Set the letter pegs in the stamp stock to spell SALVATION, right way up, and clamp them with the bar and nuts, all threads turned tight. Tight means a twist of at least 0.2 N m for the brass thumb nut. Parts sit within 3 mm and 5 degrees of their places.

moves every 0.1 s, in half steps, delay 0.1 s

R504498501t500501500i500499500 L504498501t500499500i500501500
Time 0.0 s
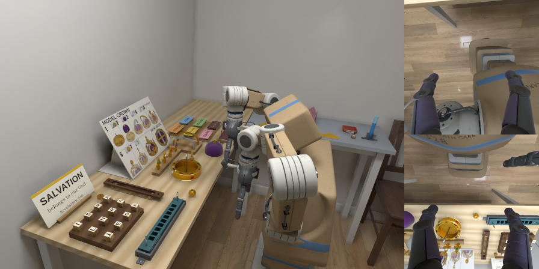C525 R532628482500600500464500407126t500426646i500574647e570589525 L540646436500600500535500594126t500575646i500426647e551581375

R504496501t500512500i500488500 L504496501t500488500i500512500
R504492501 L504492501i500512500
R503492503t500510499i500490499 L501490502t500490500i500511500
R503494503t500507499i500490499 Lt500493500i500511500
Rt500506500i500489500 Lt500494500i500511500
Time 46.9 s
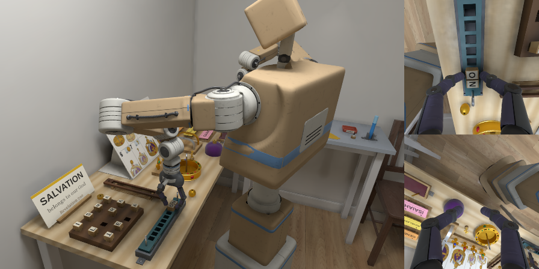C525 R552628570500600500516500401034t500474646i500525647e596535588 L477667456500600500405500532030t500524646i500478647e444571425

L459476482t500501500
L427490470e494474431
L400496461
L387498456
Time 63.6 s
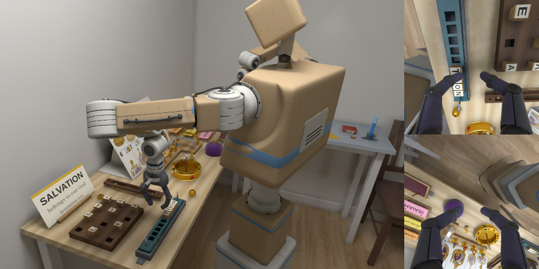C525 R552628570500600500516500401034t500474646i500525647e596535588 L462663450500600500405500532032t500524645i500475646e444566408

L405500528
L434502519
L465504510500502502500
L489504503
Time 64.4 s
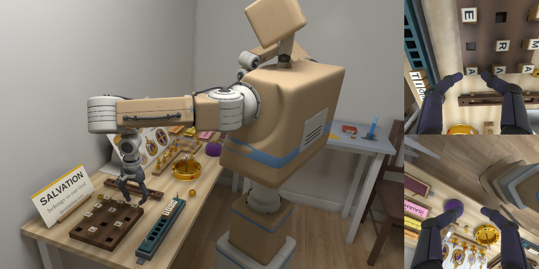C525 R552628570500600500516500401034t500474646i500525647e596535588 L443665455500600500406500533034t500526646i500475646e443564411

hold
L502510499500498500500
L500524498t500494500i500504501
L500530498
L502526500t500494500i500505500
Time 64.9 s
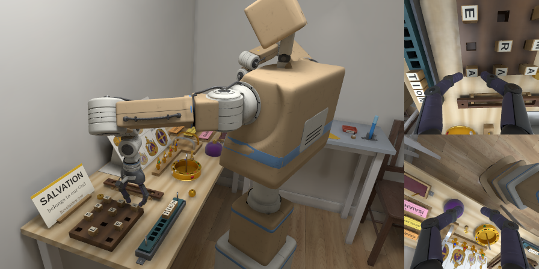C525 R552628570500600500516500401034t500474646i500525647e596535588 L443667455500600500405500532032t500524646i500476646e443566411

L502516499t500496500i500506500
L502502499t500491497i500513496
L502492499t500481491i500528487
L502484499t500475487i500536480
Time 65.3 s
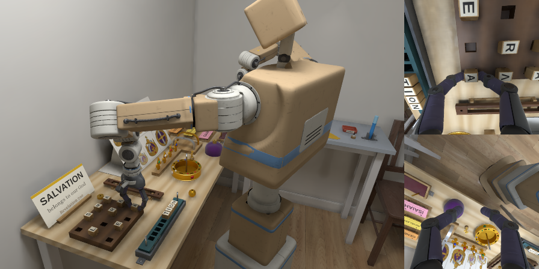C525 R552628570500600500516500401034t500474646i500525647e596535588 L443671455500600500405500532022t500519646i500480647e443568412

L502458499t500478490i500532483
L505434497i500533483
L518434492
L537446482
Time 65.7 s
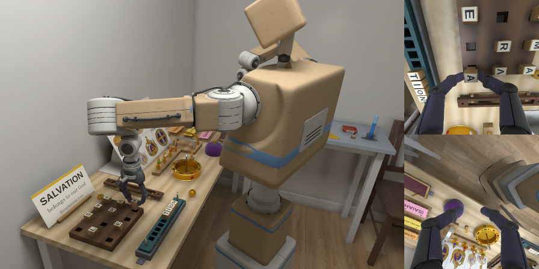C525 R552628570500600500516500401034t500474646i500525647e596535588 L443662455500600500405500532020t500517645i500481646e443563409

L565470469
L592490455e504500476
L603500449e502504482
L598502452
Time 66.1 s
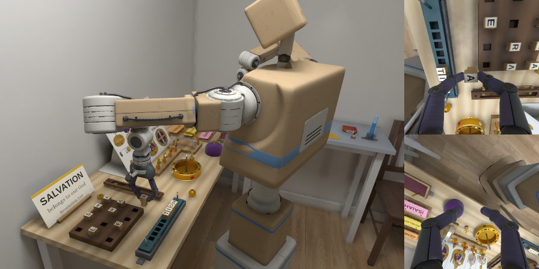C525 R552628570500600500516500401034t500474646i500525647e596534588 L456657449500600500405499532020t500517645i500481646e444561404

L575508465t500479491i500532484
L547512477
L521510491
L507508498
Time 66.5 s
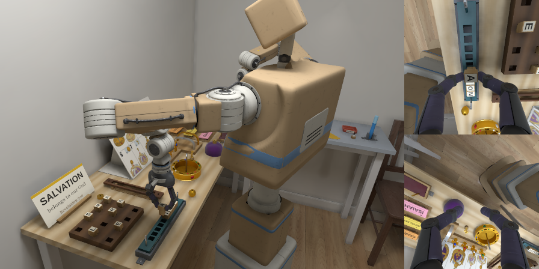C525 R552628570500600500516500401034t500474646i500525647e596535588 L471659441500600500405500532020t500517645i500481646e444564403

Lt500480491i500531485
hold
hold
L500512498
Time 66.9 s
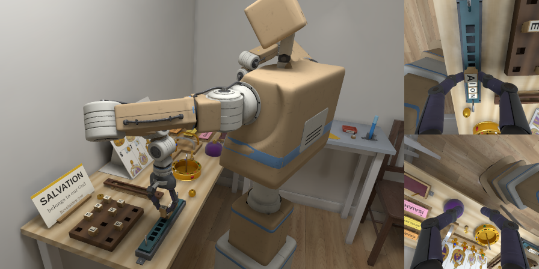C525 R552628570500600500516500401034t500474646i500525647e596535588 L472660441500600500405500532020t500517645i500481646e444565403

L500526498
L500532498
L502526499
L502514499
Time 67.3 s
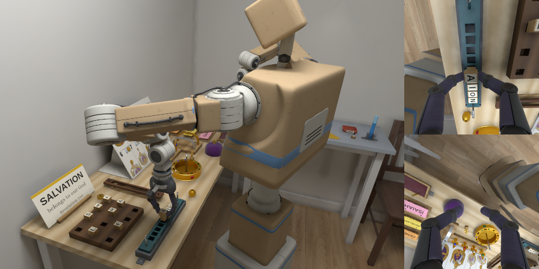C525 R552628570500600500516500401034t500474646i500525647e596535588 L472666440500600500405500532020t500517645i500481646e444569403

hold
hold
hold
L502508499
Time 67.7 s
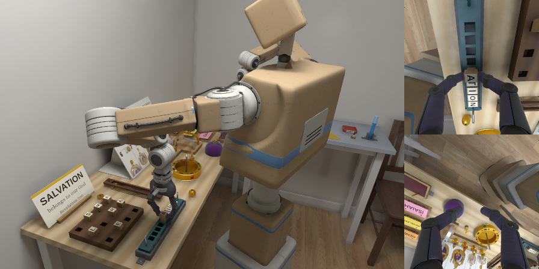C525 R552628570500600500516500401034t500474646i500525647e596535588 L472667440500600500405500532020t500517645i500481646e445570403

L500518498t500485494i500524490
L500520500t500495498i500508497
L502514500t500501500i500499500
L502502500t500503500i500497500
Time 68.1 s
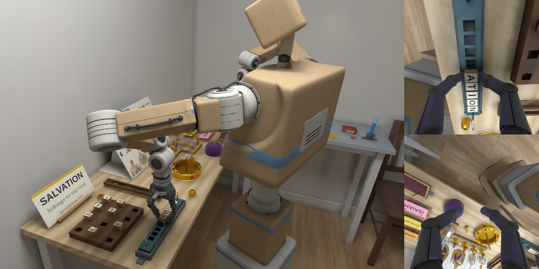C525 R552628570500600500516500401034t500474646i500525647e596535588 L471671441500600500405500532021t500518646i500480647e445572403

L500488498t500505500i500496500
L500464500t500506500i500495500
L498444501500496500500i500497500
L479446509500478500500
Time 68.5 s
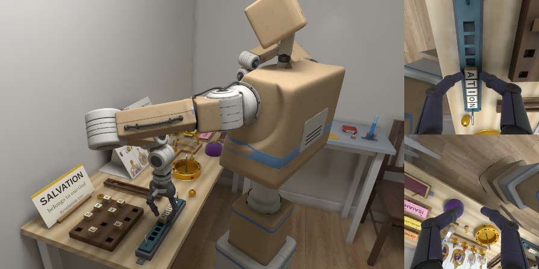C525 R552628570500600500516500401034t500474646i500525647e596535588 L471666441500600500405500532032t500524646i500476647e445570403

L454456520500456500500e497462497
L424476533500426500500e498474508
L400490545500400500500e496484517
L389496551500386500500
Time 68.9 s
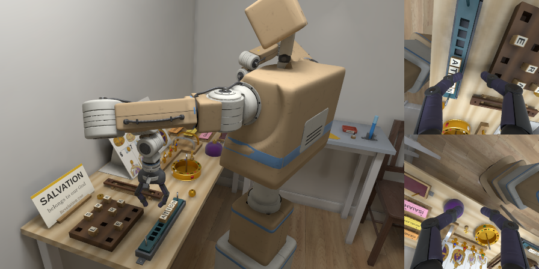C525 R552628570500600500516500401034t500474646i500525647e596535588 L459659446500600500400500492034t500526646i500475647e444563402

L387496550500384502500
L394496546500386502500
L407498541500388502500
L435498529501386502500
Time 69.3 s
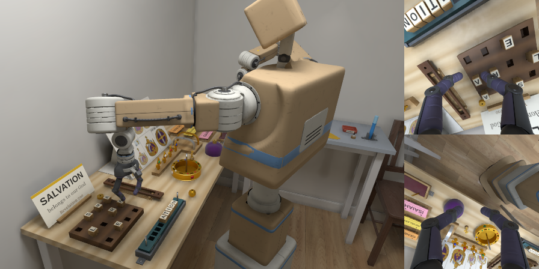C525 R552628570500600500516500401034t500474646i500525647e596535588 L436659457501600500440500420034t500526646i500475647e443563409

L463496516501386502500
L486496505500388502500e501510513
L498498500500386502500e500508508
L502498499500384502500
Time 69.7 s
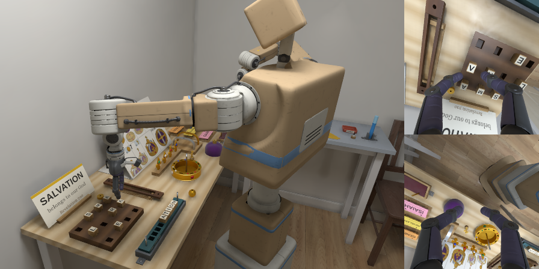C525 R552628570500600500516500401034t500474646i500525647e596535588 L428659460500600500518500402034t500526646i500475647e443566414

L502500499500386500500
L502504499500390500500
L502510499500400502500
L502518499500432502500
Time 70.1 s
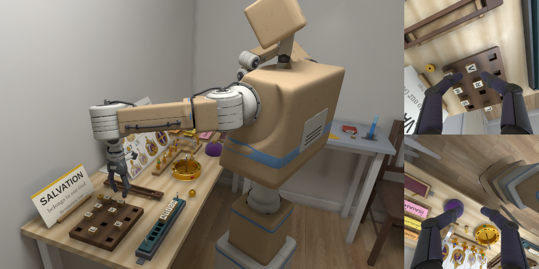C525 R552628570500600500516500401034t500474646i500525647e596535588 L428661460500600500588500453034t500526646i500475647e444570414

L502522500500466500500
L502516500502488500500
L502508499
hold
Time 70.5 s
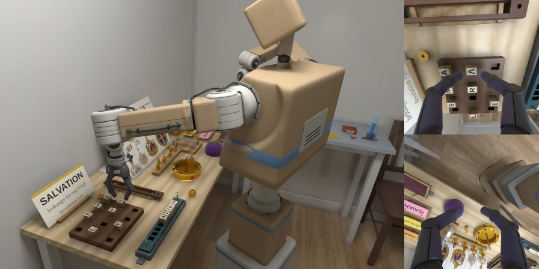C525 R552628570500600500516500401034t500474646i500525647e596535588 L428664460500600500595500468034t500526646i500475647e444573415

hold
hold
L502510499
L502524499t500496500i500505500
L502530499
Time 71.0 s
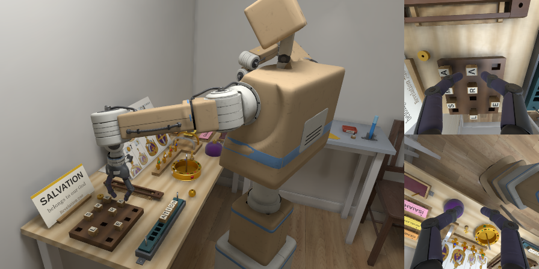C525 R552628570500600500516500401034t500474646i500525647e596535588 L428666460500600500595500467034t500526646i500475647e444574414

L502526500t500496500i500505500
L504516499t500496500i500505500
L502502499t500496500
L502492499t500499500i500502499
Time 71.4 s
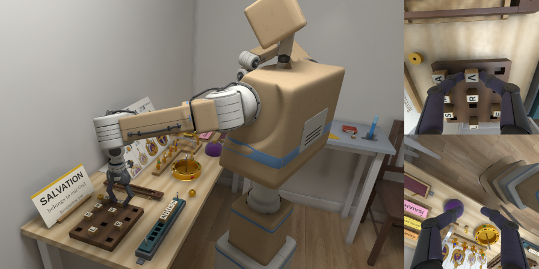C525 R552628570500600500516500401034t500474646i500525647e596535588 L428671460500600500594500467024t500521646i500480647e445577416

L502482499t500490496i500518493
L502458499t500480491i500532484e494474501
L505434497500504500500t500473487i500538478
L517432490498524500500
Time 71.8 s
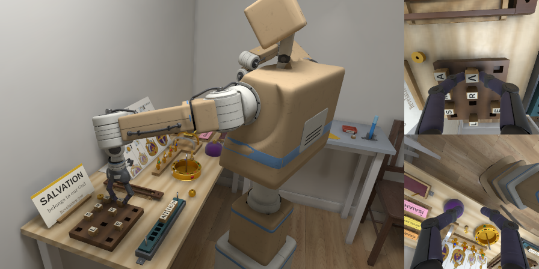C525 R552628570500600500516500401034t500474646i500525647e596535588 L428668460500600500594500467020t500519645i500483646e444574415

L536448480498548500500i500537478e495458478
L564470464500578500500i500537479
L591488448500600498500t500475488
L604496437499610498500
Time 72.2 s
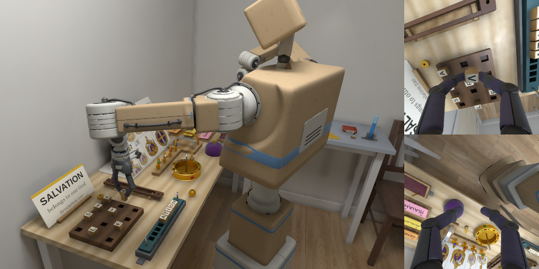C525 R552628570500600500516500401034t500474646i500525647e597535588 L438657455499600500572501430019t500519645i500483646e444566404

L608498436498614500500i500536480
L612500437498618500500e507490463
L605500441499614498500e505488472
L583498455499614498500e503496486
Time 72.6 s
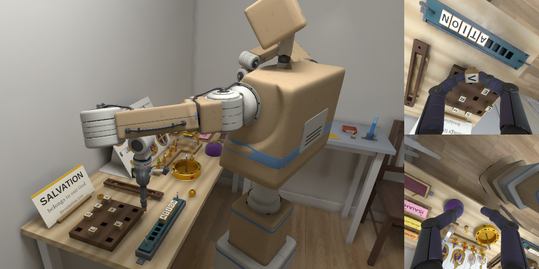C525 R552628570500600500516500401034t500474646i500525647e596535588 L457657443499600500507500400019t500519645i500483646e445565397

L558498467499616498500e502504490
L529498482498612500500e499504496
L512498493500616500500e502502500
L504498499500614498500e502500500
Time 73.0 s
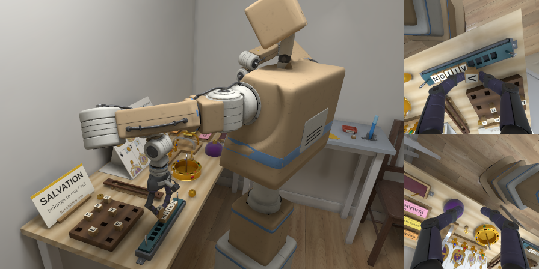C525 R552628570500600500516500401034t500474646i500525647e596535588 L470657435499600500431500428019t500519645i500483646e446565394

L502498500499614498500
L502502500500610500500
L502506500500600500500
L502510499500568502500
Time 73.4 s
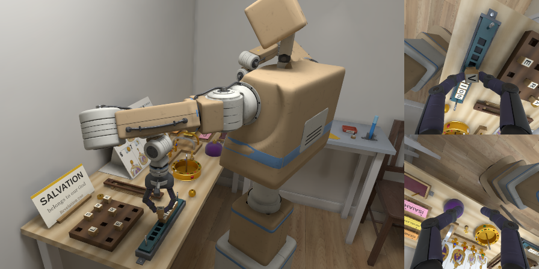C525 R552628570500600500516500401034t500474646i500525647e596535588 L470657435501600500400501501019t500519645i500483646e446566394

L500512498500532502500
L500508498500512500500
L502502499t500476489i500535481
hold
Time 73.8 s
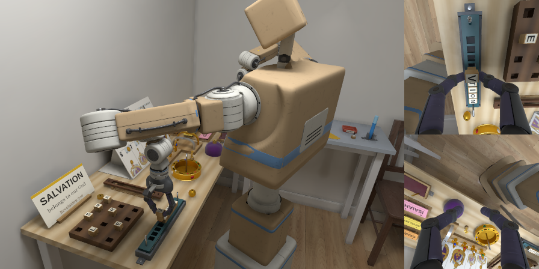C525 R552628570500600500516500401034t500474646i500525647e596535588 L470660435500600500406500533019t500519645i500483646e446568394

hold
L502512500502498500500
L502528500
L502532499
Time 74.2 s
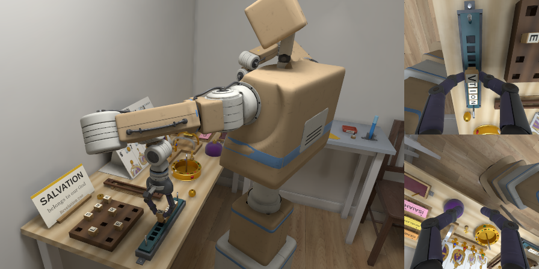C525 R552628570500600500516500401034t500474646i500525647e596535588 L470662435500600500405500532019t500519645i500483646e446568394

L502526499
hold
L502502500
hold
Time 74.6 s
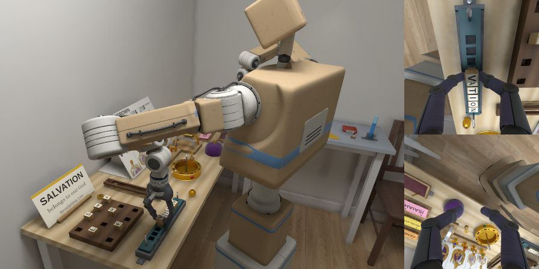C525 R552628570500600500516500401034t500474646i500525647e596535588 L470667435500600500405500532019t500519645i500483646e447572394

hold
L502508499
L502518499t500481492i500527487e498502510
L502518499t500494498i500510497e500506510
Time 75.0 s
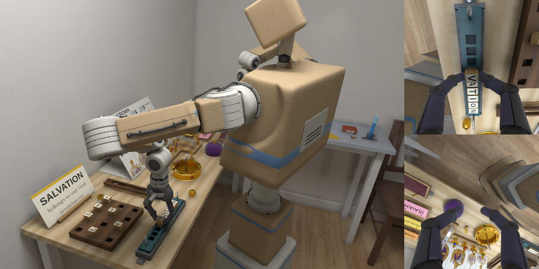C525 R552628570500600500516500401034t500474646i500525647e596535588 L470669435500600500405500532019t500519645i500483646e447572394

L502512500t500501500i500499500
L502502499t500503500i500497500
L502490499t500505500i500496500
L502468499i500497500
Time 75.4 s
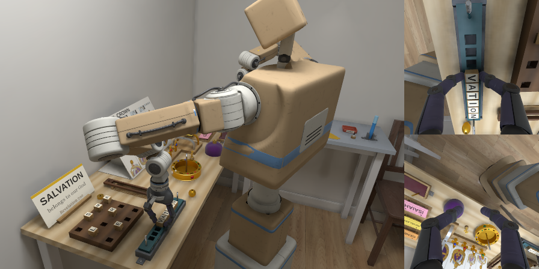C525 R552628570500600500516500401034t500474646i500525647e596535588 L470671435500600500405500532025t500522646i500480646e447573395

L498454500t500501500i500496500
L483460496t500501500
L459476490
L424488481
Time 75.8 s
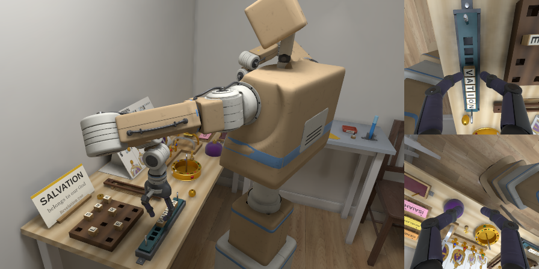C525 R552628570500600500516500401034t500474646i500525647e596535588 L467664435500600501405500532032t500525646i500476646e447569393

L397496475i500499500
L386498470
L380498470
L377496472500502502500
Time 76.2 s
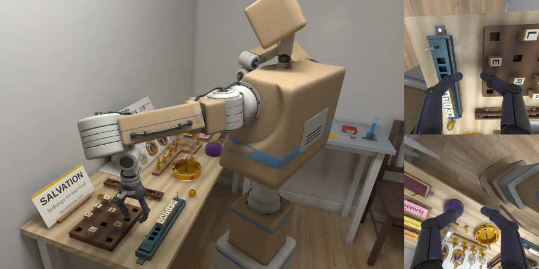C525 R552628570500600500516500401034t500474646i500525647e596535588 L445663430501600501405501532033t500525646i500475647e450566384

L379496472
L393498474e487496530
L413502478e485494537
L446504487e488498530
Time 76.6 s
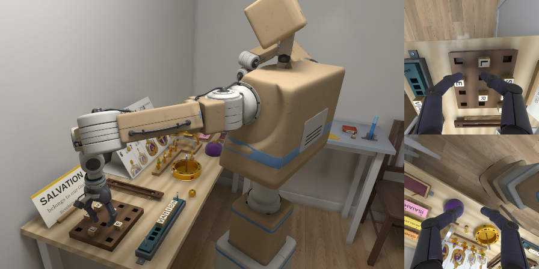C525 R552628570500600500516500401034t500474646i500525647e596535588 L421663425501600501406501533034t500525646i500475647e449565387

L477504494e493506519
L494502499
L500500498
hold
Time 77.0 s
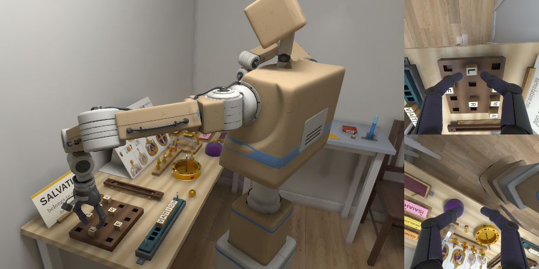C525 R552628570500600500516500401034t500474646i500525647e596534588 L415665423501600500406500533034t500525646i500475647e447565391

L504498501
hold
hold
L504508501
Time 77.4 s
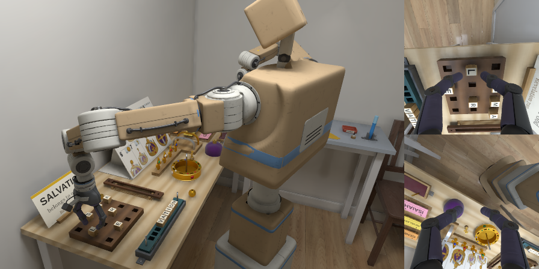C525 R552628570500600500516500401034t500474646i500525647e596534588 L415665424500600500406500533034t500525646i500475647e447565391

L504522501t500496500i500505500
L504528501
L504526501t500496500i500505500
L504516499t500496500i500505500
